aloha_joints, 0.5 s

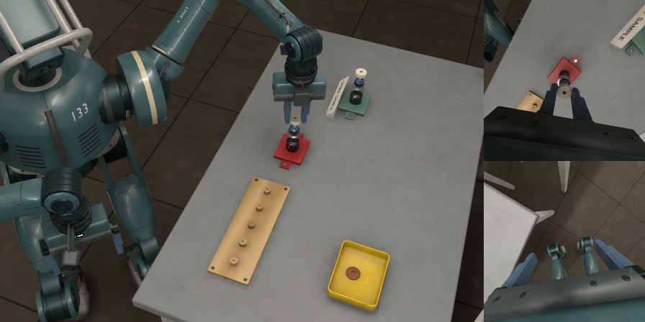R joints 112 15 -87 91 -69 98 -103, 417 -7 91, 0 0 -100, 0 -100 0, 110. L joints 30 136 -32 106 129 -86 151, 248 517 117, -1 0 -100, 32 95 0, 27. Torso joints 204. Base. Camera 1065 40 1046, -60 25 -76, 38 92 0
[0.518, 2.378, -0.555, 1.858, 2.253, -1.503, 2.644, 0.24, 1.946, 0.267, -1.526, 1.581, -1.204, 1.707, -1.795, 1.00, 0.204, 0.000, 0.000, 0.000]

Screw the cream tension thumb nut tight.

[0.692, 2.190, -0.513, 1.864, 2.093, -1.689, 1.711, 0.00, 1.947, 0.268, -1.526, 1.582, -1.204, 1.706, -1.794, 1.00, 0.204, 0.000, 0.000, 0.000]
